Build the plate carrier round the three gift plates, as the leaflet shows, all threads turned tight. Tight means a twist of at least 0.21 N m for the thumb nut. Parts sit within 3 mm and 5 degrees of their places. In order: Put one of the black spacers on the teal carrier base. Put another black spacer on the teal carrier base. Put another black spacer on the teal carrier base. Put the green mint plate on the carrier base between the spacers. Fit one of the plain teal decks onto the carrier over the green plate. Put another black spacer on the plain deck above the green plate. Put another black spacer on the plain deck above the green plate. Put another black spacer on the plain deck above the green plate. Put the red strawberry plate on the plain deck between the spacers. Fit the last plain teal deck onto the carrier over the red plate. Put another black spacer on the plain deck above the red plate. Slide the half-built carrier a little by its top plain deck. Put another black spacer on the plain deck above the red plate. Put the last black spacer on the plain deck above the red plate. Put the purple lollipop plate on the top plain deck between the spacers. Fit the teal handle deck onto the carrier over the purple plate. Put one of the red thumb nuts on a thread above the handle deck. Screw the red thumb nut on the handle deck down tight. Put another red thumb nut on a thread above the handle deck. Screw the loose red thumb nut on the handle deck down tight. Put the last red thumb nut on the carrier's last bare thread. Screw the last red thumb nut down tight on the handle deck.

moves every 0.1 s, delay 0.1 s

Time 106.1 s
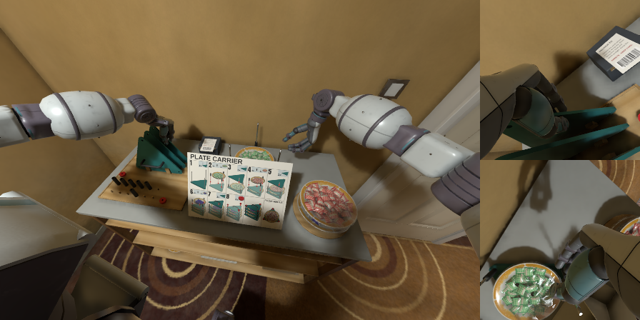C545 R561622404422562508561578486032t521532654i530584654m506584654e621559293 L402629419482598494485491402006t522456653i530429655m506430654e346540305 E522546

Lm500501500
Lt500491497i499504498m500502498
Lt502482494i499508496m500504497
L500499500t502477491i499512494m500507496
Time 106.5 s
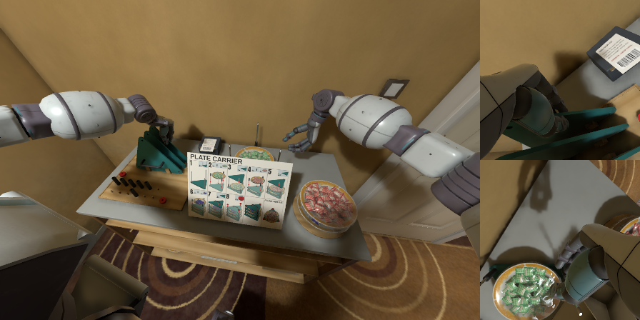C545 R561622404422562508561578486032t521532654i530584654m506584654e621559293 L402629419482598494485491402003t521456654i530432655m506432655e346540305 E522546

L500493500t502479493
L500485500t502480493i500513495
L500472500
L502460499
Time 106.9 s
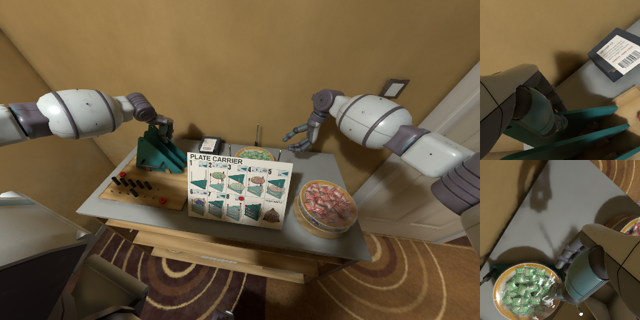C546 R561622404422562508561578486032t521532654i530584654m506584654e621559293 L402626419482598494485491402001t521453653i530433654m506432654e346540304 E522546

L509453498
L517451498
L525454498499499500500e504491508
L531456498499498499500
